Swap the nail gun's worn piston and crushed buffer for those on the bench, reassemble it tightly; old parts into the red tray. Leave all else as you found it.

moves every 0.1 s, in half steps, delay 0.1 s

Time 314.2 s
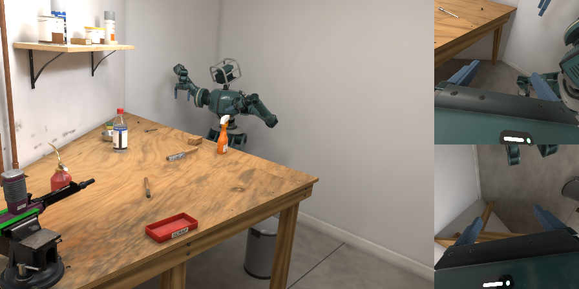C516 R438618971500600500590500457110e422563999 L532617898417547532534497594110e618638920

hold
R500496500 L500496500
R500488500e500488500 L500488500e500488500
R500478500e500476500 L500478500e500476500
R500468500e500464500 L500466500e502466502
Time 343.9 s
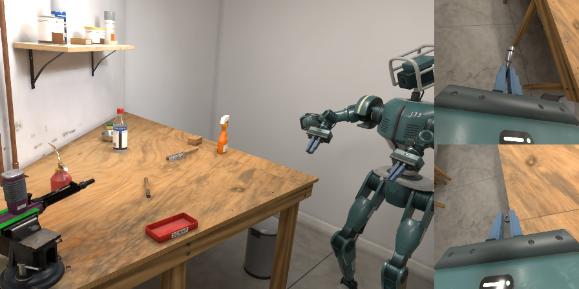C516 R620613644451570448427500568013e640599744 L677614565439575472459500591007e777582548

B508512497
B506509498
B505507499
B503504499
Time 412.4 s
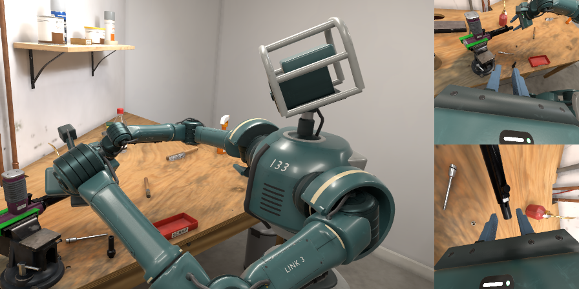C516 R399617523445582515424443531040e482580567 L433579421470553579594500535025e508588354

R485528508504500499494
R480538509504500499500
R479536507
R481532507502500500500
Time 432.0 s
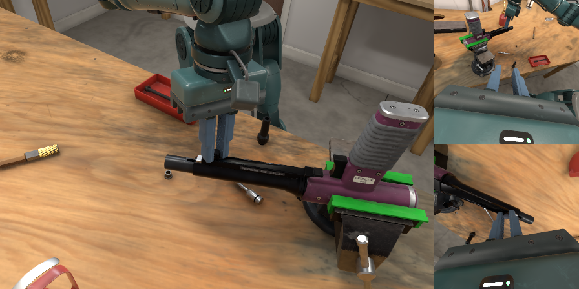C545 R508589333500599487405497470013e463554398 L589551391428553455447500585025e640560478

R499500496499612485500
R498500495498612487500
R498500495500612487500
R498500495501612485500
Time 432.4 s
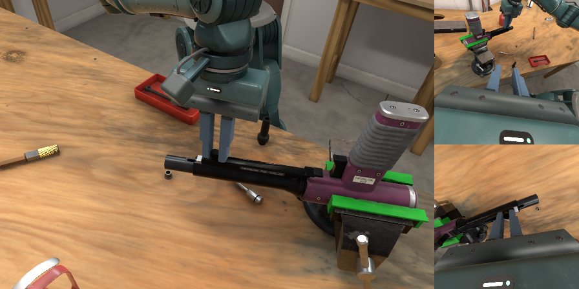C545 R508589333500599487413507549013e464556398 L589551391428553455447500585025e640560478

R497500497499614485500
R497500497498614487500
R497500497500612487500
R496500499500612487500e513516500
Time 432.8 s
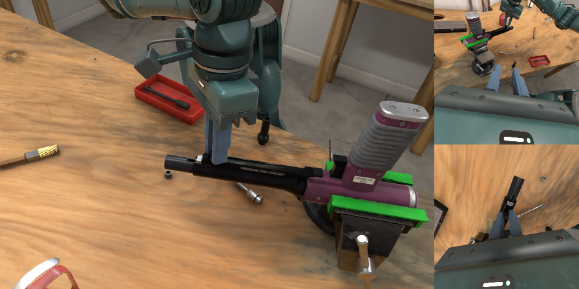C545 R508589332501599487489513598013e465558398 L589551391428553455447500585025e640560478

R496500499500606487513
R496500499501566492500
hold
hold
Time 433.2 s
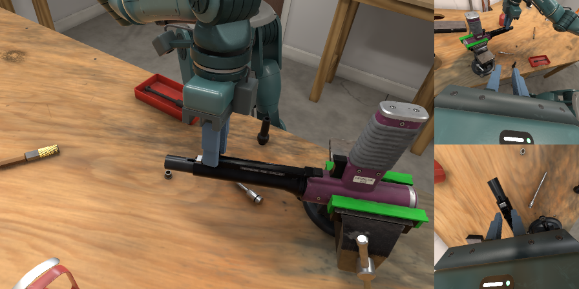C545 R507589332501599486539512591026e467560398 L589551391428553455447500585025e640560478

R500500500502500501500
R500500500
hold
hold
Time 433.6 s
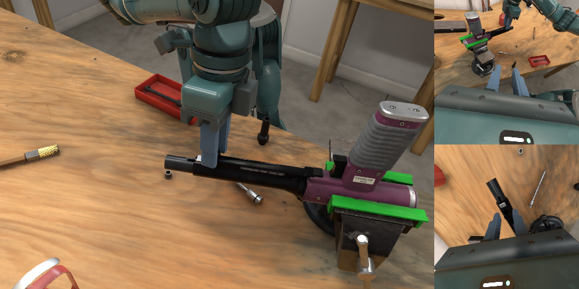C545 R508589332500599487539512591026e467560398 L589551391428553455447500585025e640560478

hold
R500500500498454506500
R500500500498410512500
R500500500499392515500
R500500500499390515500
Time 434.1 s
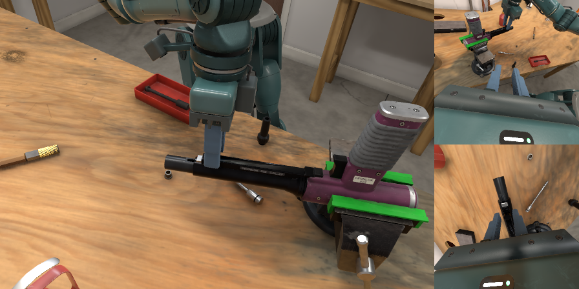C545 R508589332500599486498514599026e466559398 L589551391428553455447500585025e640560478

R500498500501390515500
R500498500501392515500
R500500500500390513500
R498500499500390513500
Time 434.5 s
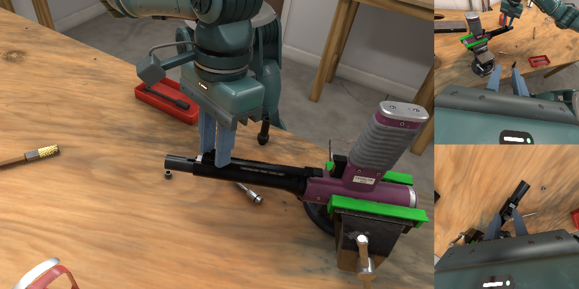C545 R508589332500599487426509566026e464556398 L589551391428553455447500585025e640560478

R500500500499390515500
R500500500499390515500
R500500500499390515500
R500500500499390515500
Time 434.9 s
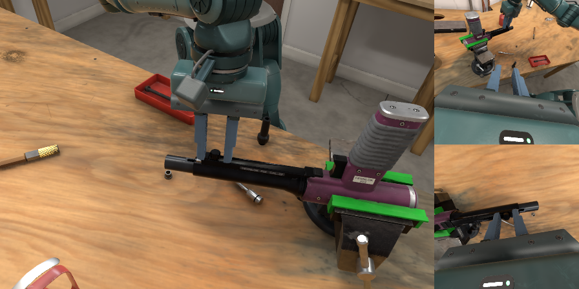C545 R507589332500599487400499491026e463554398 L589551391428553455447500585025e640560478

R500498500499390515500
R501498498499390515500
R500500500501390515500
R500500500501390515500
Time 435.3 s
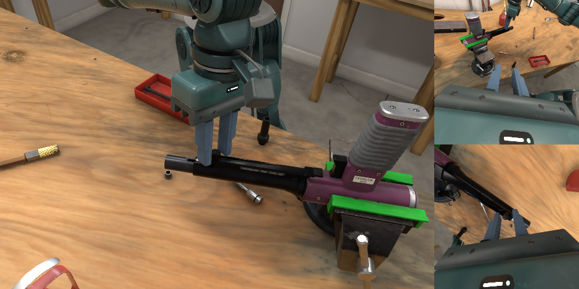C545 R508589332500599486439489422026e462552398 L589551391428553455447500585025e640560478

R500500500500390513500
R500500500500390513500
R498500499499390515500
R500500500499392515500
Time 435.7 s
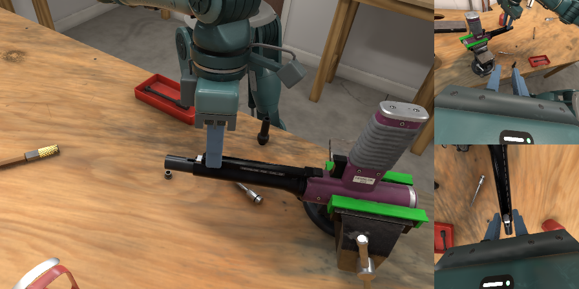C545 R508589332501599487516487402026e462551398 L589551391428553455447500585025e640560478

R500500500499390515500
R500500500499390515500
R500500500501390515500
R500500500501390515500
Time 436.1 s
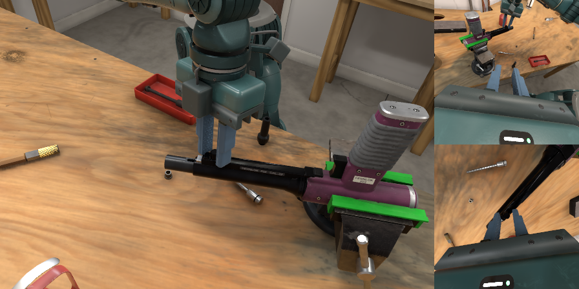C545 R507589332500599487588493453026e461549398 L589551391428553455447500585025e640560478

R503498499499390515500
R500500500499398515500
R500500500499436508500
R500500500499476502500
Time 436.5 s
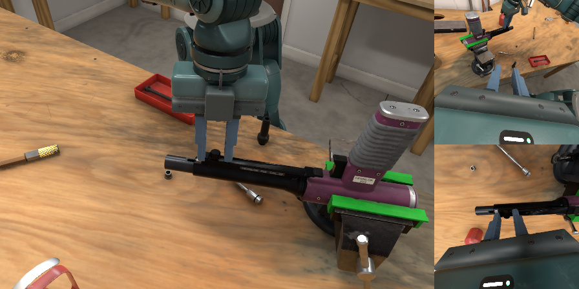C545 R507589332500599487599502516026e461548398 L589551391428553455447500585025e640560478

R500500500500496500500
R500500500500500500474
R500500500
hold
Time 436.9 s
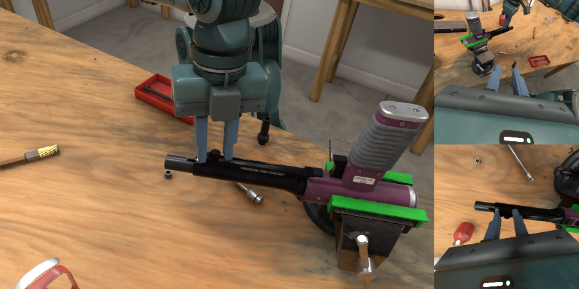C545 R508589332501599486598502521017e461548398 L589551391428553455447500585025e640560478

hold
hold
hold
R498500499500508500500
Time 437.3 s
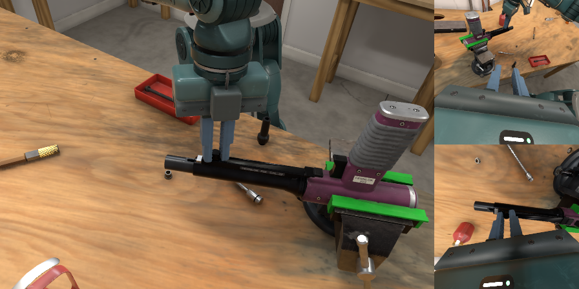C545 R508589332501599486598502521013e461548398 L589551391428553455447500585025e640560478

R498500499501544496500
R498500499502584490500
R498500499500604487500
R498500499501606485500
